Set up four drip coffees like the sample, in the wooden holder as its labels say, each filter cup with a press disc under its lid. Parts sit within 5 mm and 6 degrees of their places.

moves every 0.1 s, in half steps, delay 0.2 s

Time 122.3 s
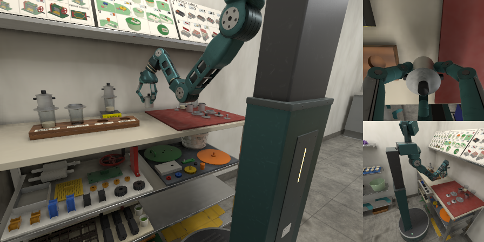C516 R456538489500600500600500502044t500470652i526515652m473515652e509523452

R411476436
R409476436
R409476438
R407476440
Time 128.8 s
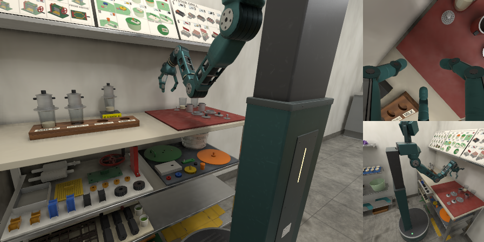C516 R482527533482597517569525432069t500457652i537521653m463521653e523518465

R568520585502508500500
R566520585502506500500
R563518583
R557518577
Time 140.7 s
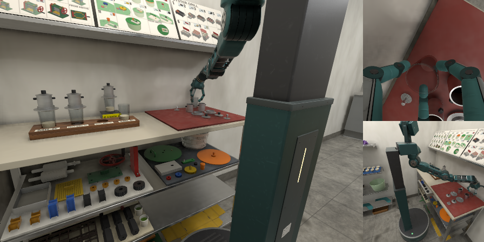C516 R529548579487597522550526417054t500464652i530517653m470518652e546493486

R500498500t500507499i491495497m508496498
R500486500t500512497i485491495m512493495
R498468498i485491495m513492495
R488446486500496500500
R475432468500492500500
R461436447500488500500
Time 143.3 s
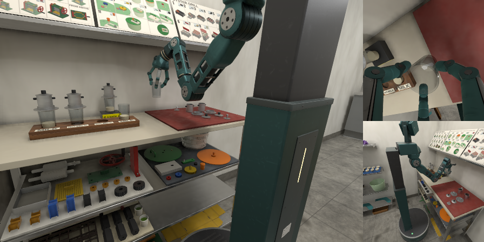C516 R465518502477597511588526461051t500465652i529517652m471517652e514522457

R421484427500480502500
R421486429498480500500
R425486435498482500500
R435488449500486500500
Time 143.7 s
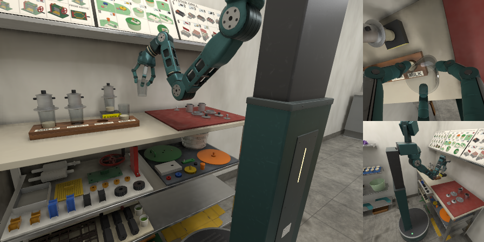C516 R448515485475597507593526474051t500465652i529517652m471517652e504520451

R445490461500488502500
R447494461500488502500
R441496457500488502500
R429508451500486500500
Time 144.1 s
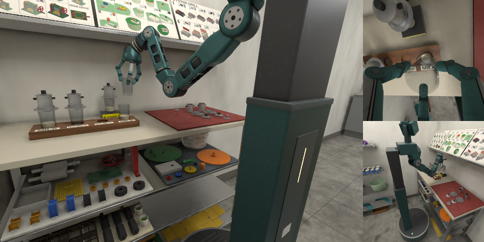C516 R434513473475597504596525485051t500465652i529517652m471517652e495516446

R419524445500484500500
R425546449500484502500
R437566457500486502500
R459582471500492502500
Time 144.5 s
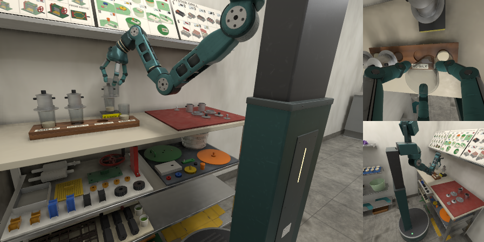C516 R416516461475597501597525496051t500465652i529517652m471517652e487513438

R478584484500496502500
R490570494
R498544498500498502500
R500520500
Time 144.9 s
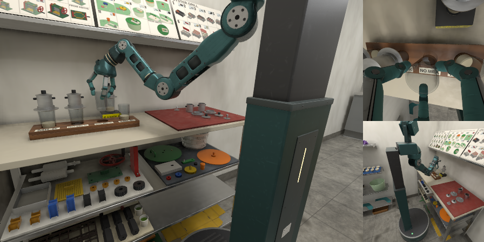C516 R408531456475597500597525502051t500465652i529517652m471517652e489518434

R502506500
hold
hold
hold
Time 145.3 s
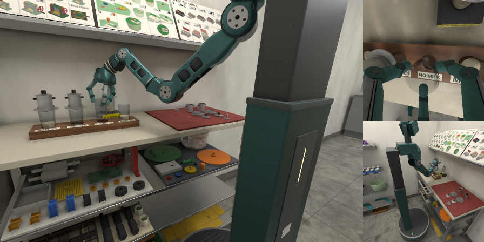C516 R408537456474597499597526503051t500465652i529517652m471517652e491520433

hold
R500514500500500498500
R502526498
R502528498500500498500
R500524498
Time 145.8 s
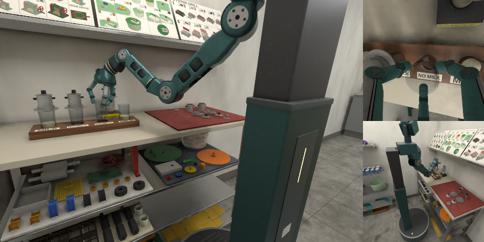C516 R408539456475597499597525502051t500465652i529517652m471517652e491521432

R500520500
R500516500t500508498i490493497m510495497
R500512500t500503499i496498499m504498499
Rt500499500i501500500m499500500
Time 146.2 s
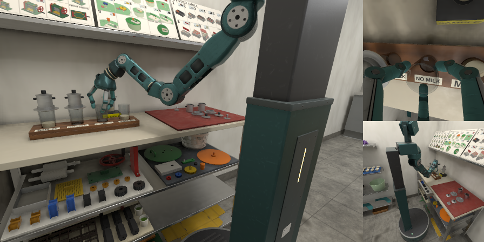C516 R408545455475597499597525503051t500465652i529517652m471517652e493522431

R502502500t500499500m499501500
R502502500t500498500i501501500m498501500
Rt500498500i502501500m498501500
Rt500495500i506503500m495503500
Rt500491500i508504500m493504500
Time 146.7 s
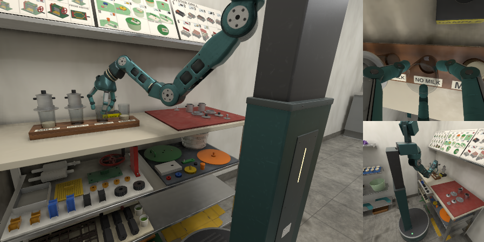C516 R408546455475597499597525502056t500463652i531518653m469518652e493523431

Rt500494500
hold
R500496500m498501500
R500482500
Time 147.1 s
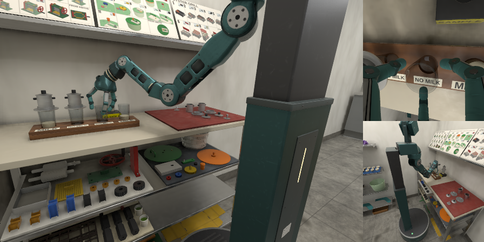C516 R408546455475597499597525502071t500455652i538522653m463521652e493523431

R500464500
R502444502
R508434506t500504500i496498500m503498500
R526444516500502498500t500503499i496498499
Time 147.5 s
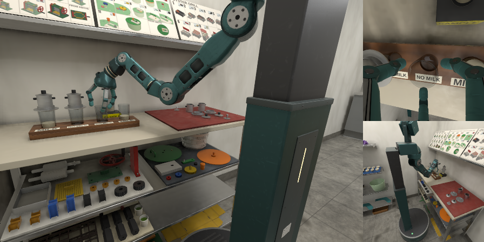C516 R408541455475597499597525502072t500455652i538522653m462522652e492522432

R546462527500504496500t500501500i499500500m501500500
R569482541500506496500t500501500i499499500m501499500
R579496547500506496500t500505500i494496499m506496499
R571504543500504496500t500503500i498499500m502499500
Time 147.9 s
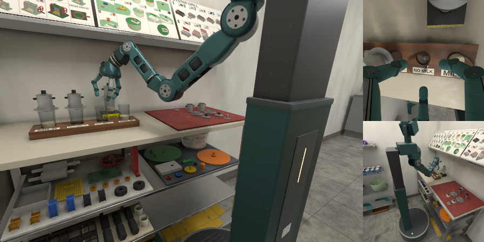C516 R415530460476597500597524501067t500458652i536521652m464521653e491519435

R561508535500504496500t500504499i495497499m505497499
R565510537500504494500t500499500i502501500m498501500
R575514543498504494500
R583514551498506496500
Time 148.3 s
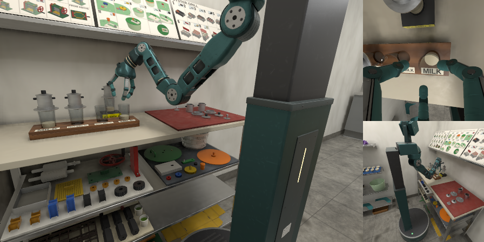C516 R431531468478598501598522497058t500462652i532518652m468519652e499523439

R591516554500506494500
R595516556500506494500
R593516554500506494500
R593516554500508494500
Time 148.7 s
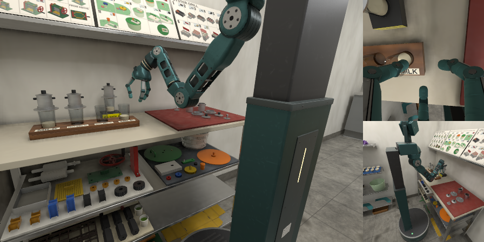C516 R449534480482598501598518493062t500460652i534520652m466520652e508527444

R593516556500508494500
R593516554498506494500
R593516554498506494500
R593516556500506494500
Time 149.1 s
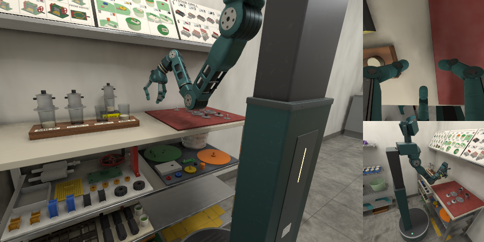C516 R470538492486599502598515487063t500460652i534520652m466520652e519530448

R593516554500506494500
R593516554500506494500
R595516556500508494500
R593516556500508496500
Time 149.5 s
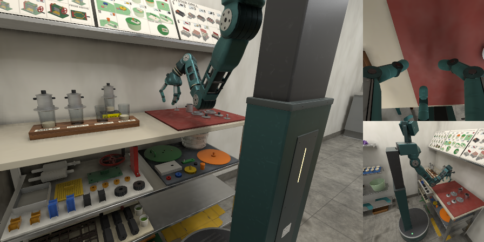C516 R490541503489599502598511483063t500460652i534520652m466520652e529531453

R593516554500506496500
R593516554500506494500
R593514554500506494500
R595516554498508494500
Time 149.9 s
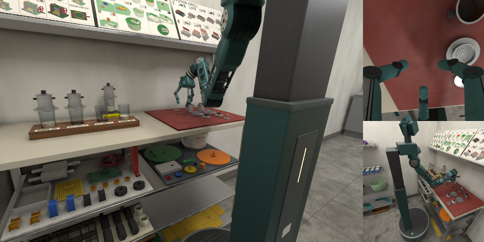C516 R511545516492600502597508478063t500460652i534520652m466520652e539529458

R595516556500508494500
R593516556500506494500
R591514554500506494500
R585514550500506496500
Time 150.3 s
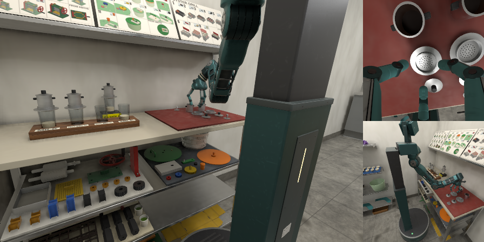C516 R532549528496600501596504473063t500460652i534520652m466520652e548524464

R575512545500506496500
R557508533
R536506519500502498500
R516502510502502498500
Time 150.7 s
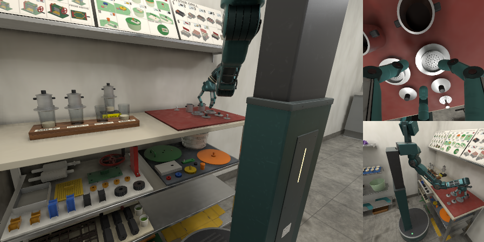C516 R549551538499600500595501469063t500460652i534520652m466520652e556517471

hold
hold
hold
hold
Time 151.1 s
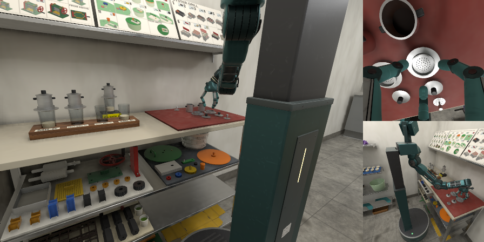C516 R553552540500600500595500468063t500460652i534520652m466520652e559514472

R500516500
R500530500
R498534500
R498530500t500502500i498499500m502499500
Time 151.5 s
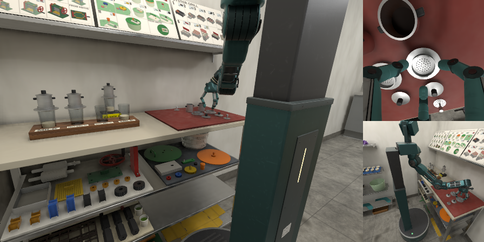C516 R553554540500600500595500468063t500460652i534520652m466520652e559515472

R500520500t500504500i497498500m504498500
R500510500t500504500
R500504500t500504500i497498500m504498500
R500504500t500504500i497498500m500500501
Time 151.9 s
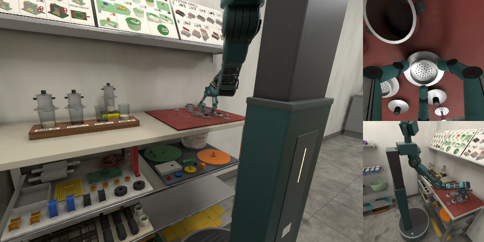C516 R553560540500600500595500468058t500463652i532519652m468519652e558516471

Rt500501500i499500500m501500500
Rt500504499i495497499m506496499
Rt500508498i489494497m512493497
Rt500511497i486492496m514492496
hold
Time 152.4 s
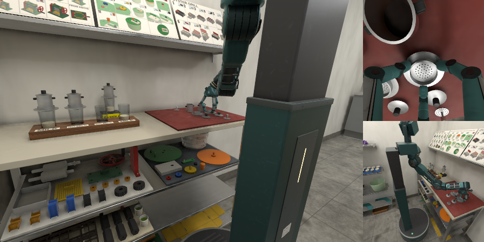C516 R553560540500600500595500468053t500465652i530518652m470518652e558516471

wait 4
R500488498
R494470498
R476452492500498500500
R454442483500496500500
R430446473500494500500
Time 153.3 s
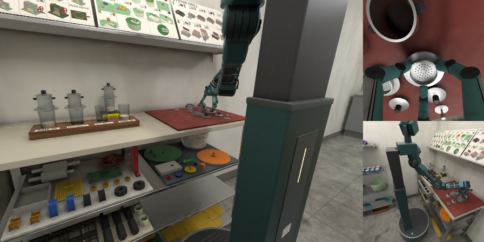C516 R552556540500600500595500468052t500466652i530517652m470517652e557516471

R417456469498494500500
R423470471498494500500
R438480477
R438482475500496500500
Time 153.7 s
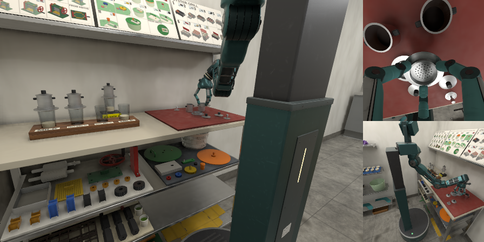C516 R539546535500600500596500472052t500466652i530517652m470517652e551518471

R429480471500494500500
R415478464498494500500
R405478458498492500500
R401478454500492500500
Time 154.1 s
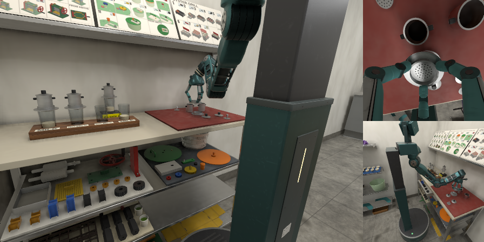C516 R524541529500600501597500475052t500466652i530517652m470517652e544519469

R401480452500492502500
R403482450500492502500
R405484448498492500500
R405486444498492500500
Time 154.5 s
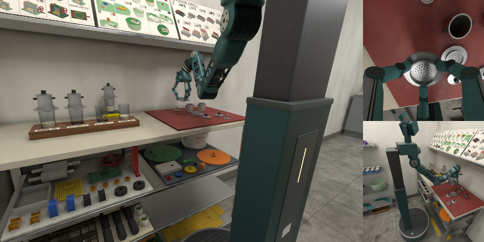C516 R503537519500600500598500481052t500466652i530517652m470517652e532521466

R405486444500492502500
R407488442500492502500
R409488440500492500500
R409490438500492500500
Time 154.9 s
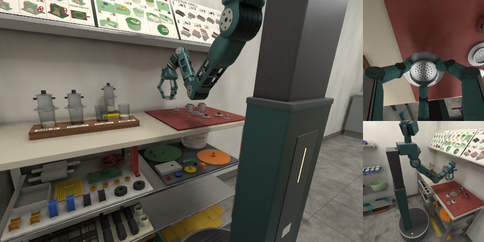C516 R482534507500600500599500487052t500466652i530517652m470517652e521521462

R409492438500492500500
R411494436500492500500
R411494434500494502500
R413496434500492502500
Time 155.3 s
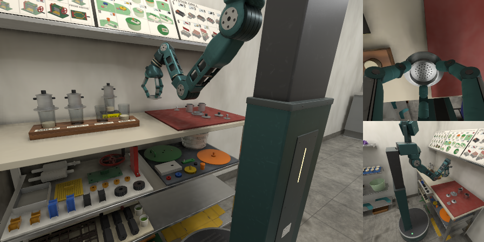C516 R462532494501600500600499493052t500466652i530517652m470517652e509520455

R413498434500492502500
R419498435500492500500
R427498439500494500500
R445498453500496502500
